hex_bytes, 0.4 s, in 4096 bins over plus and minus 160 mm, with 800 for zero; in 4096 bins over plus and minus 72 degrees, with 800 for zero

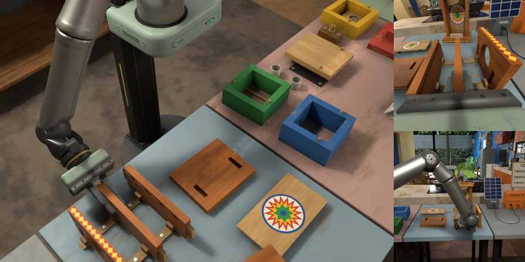R -178 774 417, 65 41 -64, -70 0 -71, 16. Camera 831, 0 78 63, 100 0 0

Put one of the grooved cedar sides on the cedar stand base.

95C7FF767800800800FF8
